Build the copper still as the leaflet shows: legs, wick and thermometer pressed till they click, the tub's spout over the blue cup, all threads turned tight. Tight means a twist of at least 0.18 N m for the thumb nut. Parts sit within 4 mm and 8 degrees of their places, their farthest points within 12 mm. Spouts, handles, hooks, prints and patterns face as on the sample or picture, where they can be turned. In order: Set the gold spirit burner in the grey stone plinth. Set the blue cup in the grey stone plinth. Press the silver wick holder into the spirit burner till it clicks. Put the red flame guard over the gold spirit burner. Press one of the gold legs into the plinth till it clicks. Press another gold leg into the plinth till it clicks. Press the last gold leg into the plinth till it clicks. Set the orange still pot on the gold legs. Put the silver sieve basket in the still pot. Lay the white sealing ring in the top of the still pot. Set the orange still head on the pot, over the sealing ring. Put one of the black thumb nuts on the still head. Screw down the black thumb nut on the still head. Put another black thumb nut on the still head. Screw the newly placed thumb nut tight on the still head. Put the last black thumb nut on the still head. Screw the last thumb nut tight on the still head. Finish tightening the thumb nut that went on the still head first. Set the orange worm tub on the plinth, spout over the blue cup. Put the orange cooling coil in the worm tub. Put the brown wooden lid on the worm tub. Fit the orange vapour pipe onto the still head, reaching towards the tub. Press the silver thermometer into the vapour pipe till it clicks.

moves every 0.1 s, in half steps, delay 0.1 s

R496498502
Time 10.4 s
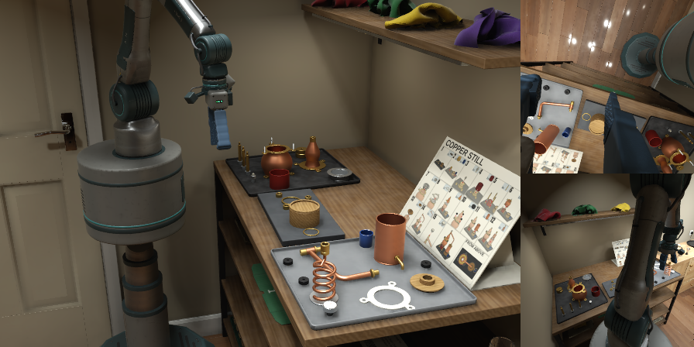C522 R473635641499600500474499597090e418524703

R500498509
R504500518
R511504539
R519508562500496500473
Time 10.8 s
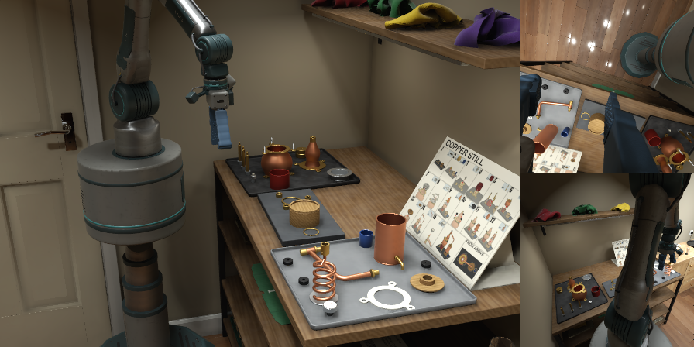C522 R474636645499600500474499597090e418523704

R525514585500492500500
R530516600500490500500
R534518608502486499500
R535518611502480499500
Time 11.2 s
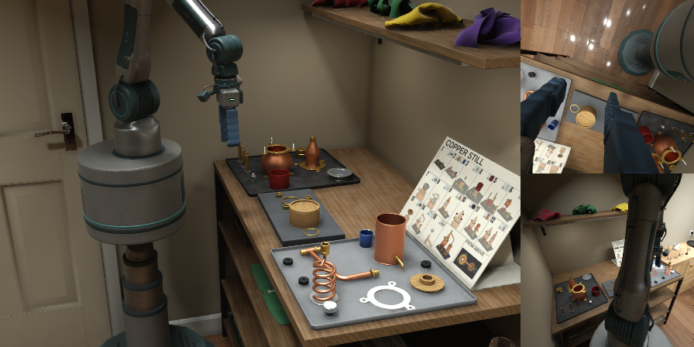C522 R480640664498600500467500594063e417522710

R537520611502474499500
R535520611502472499500
R535520611502470499500
R535520611503470501500
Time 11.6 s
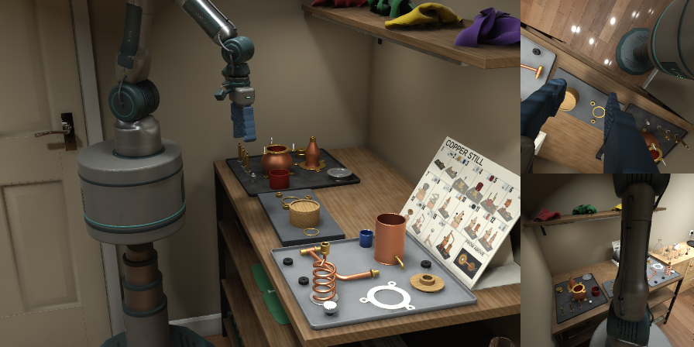C522 R488644686498600499449500586063e419522715

R536520609503470501500
R536522609503470501500
R535522611504470500500
R535522611504470498500
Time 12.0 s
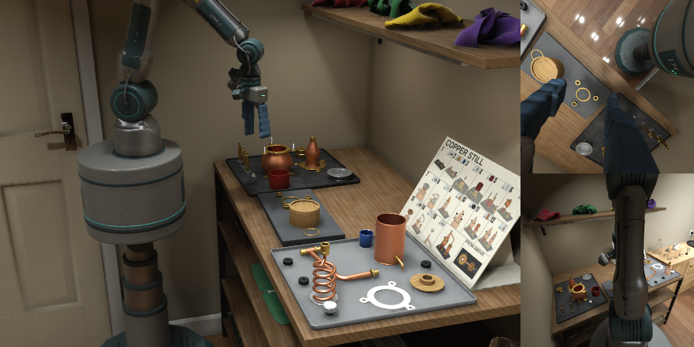C522 R496649709496600499432499574063e426523719

R535522611504470498500
R535522611503468501500
R536524609503468501500
R536524609503470501500
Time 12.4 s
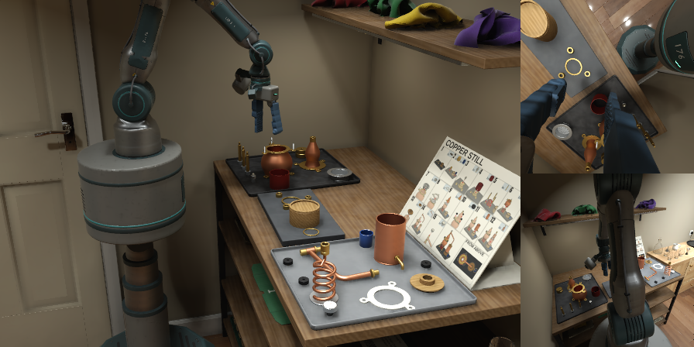C522 R503654731496600498418498557063e435526726

R536524609504470500500
R536526609504470500500
R536528609503470501500
R536528609503470501500
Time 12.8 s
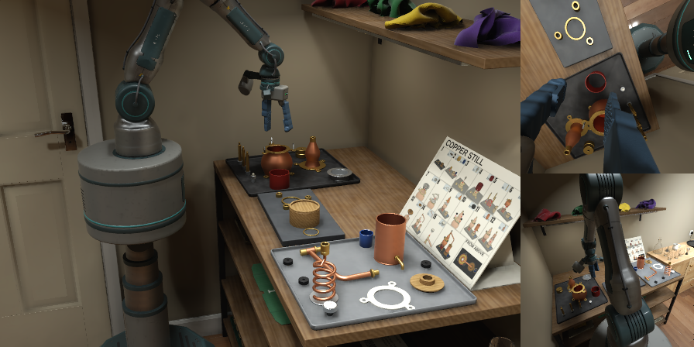C522 R511660753495600498408496538063e446531735

R536528609503470501500
R535528607504470500500
R535530607504468500500
R537532606504468500500
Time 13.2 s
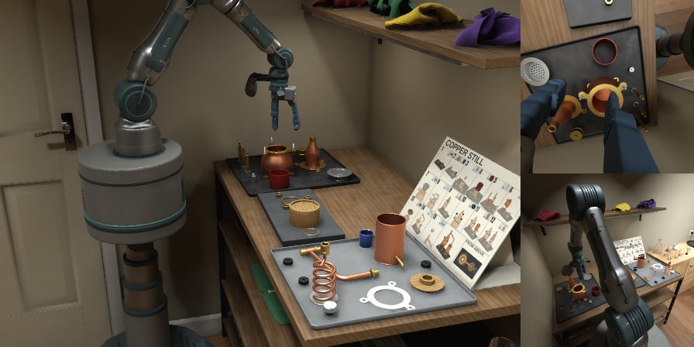C522 R518666776494600498402495517063e455540747

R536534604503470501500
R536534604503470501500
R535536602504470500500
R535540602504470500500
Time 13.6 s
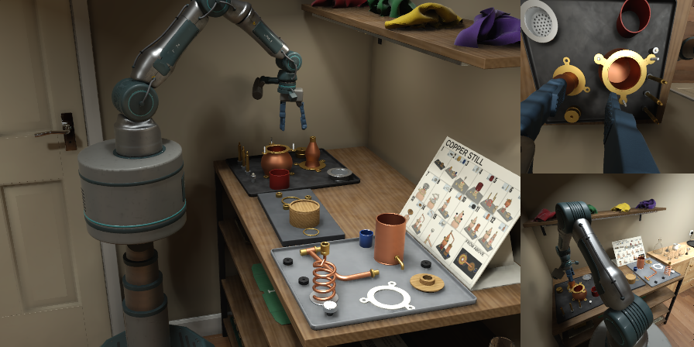C522 R526674798493600498400493496063e464552760

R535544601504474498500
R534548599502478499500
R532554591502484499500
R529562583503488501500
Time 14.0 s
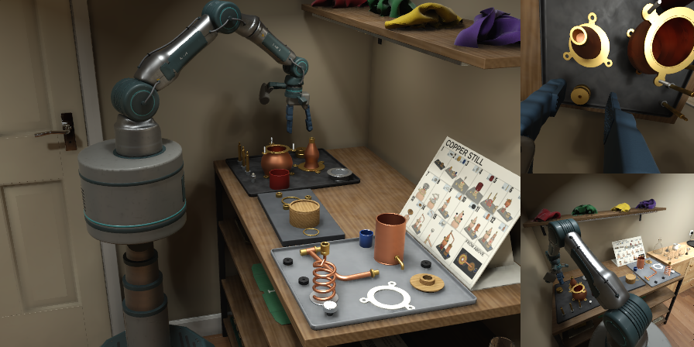C522 R533684818493600497402493480063e471568773

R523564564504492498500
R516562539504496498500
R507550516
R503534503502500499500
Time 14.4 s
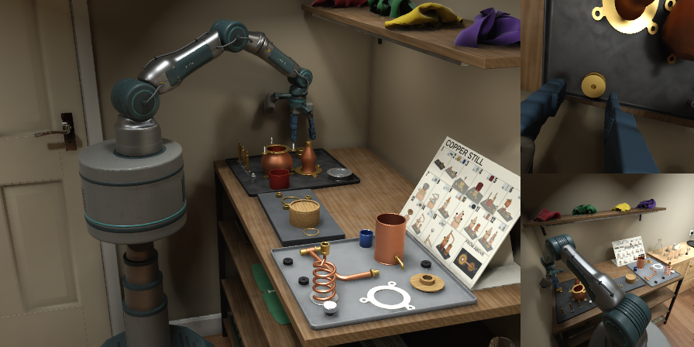C522 R536697828493600498403493476063e475583780

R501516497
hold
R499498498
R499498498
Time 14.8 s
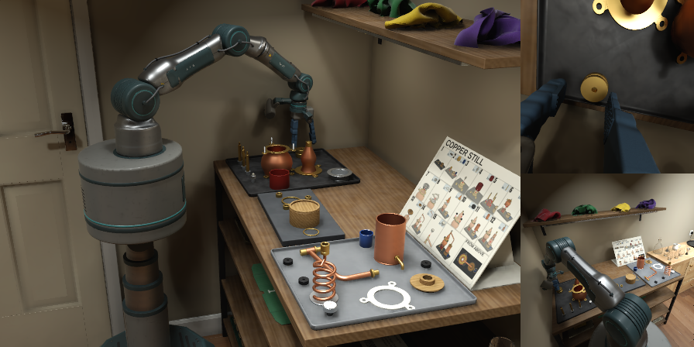C522 R536699828493600498403493476063e476584780

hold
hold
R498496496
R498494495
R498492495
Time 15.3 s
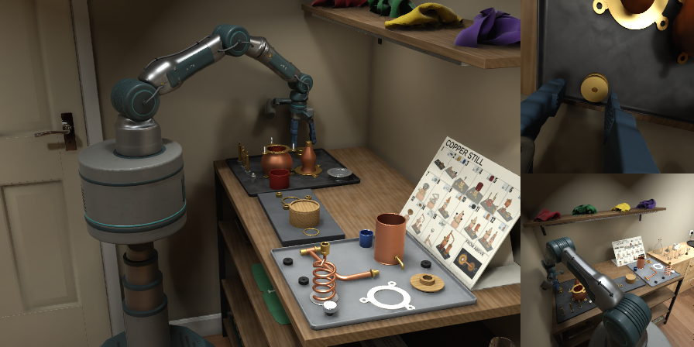C522 R536699828493600498403493476063e476584780

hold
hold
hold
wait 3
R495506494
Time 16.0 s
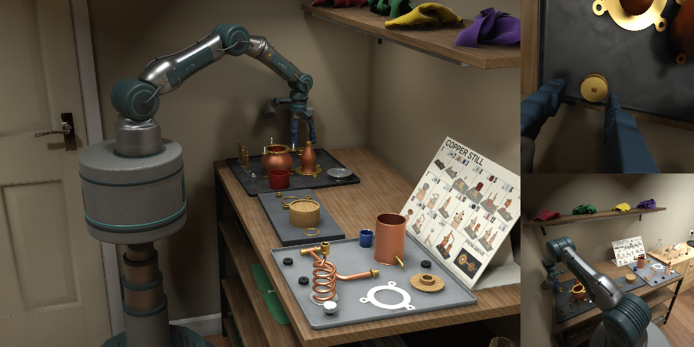C522 R536699828493600498403493476063e476584780

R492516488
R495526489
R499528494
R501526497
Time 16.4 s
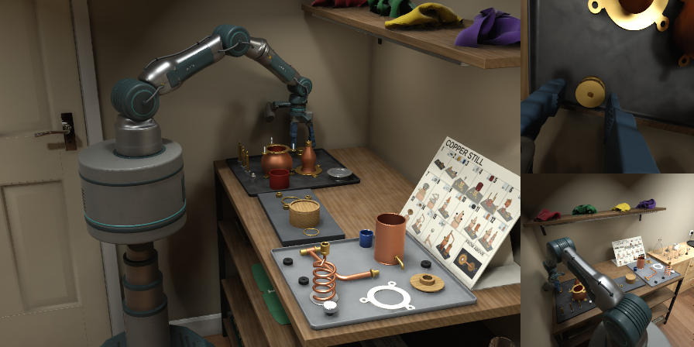C522 R536704827493600498403493476063e477586780

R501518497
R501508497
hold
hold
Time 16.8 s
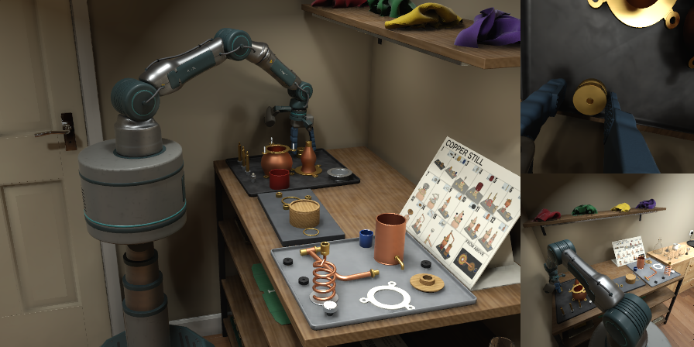C522 R536707827493600498403493476063e477588780

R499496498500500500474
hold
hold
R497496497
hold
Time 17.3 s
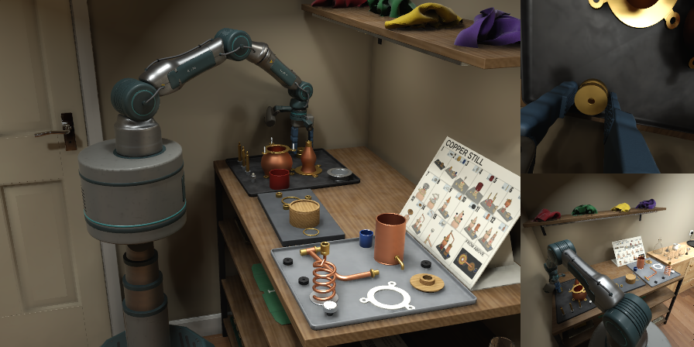C522 R536707827493600498403493476047e477588780

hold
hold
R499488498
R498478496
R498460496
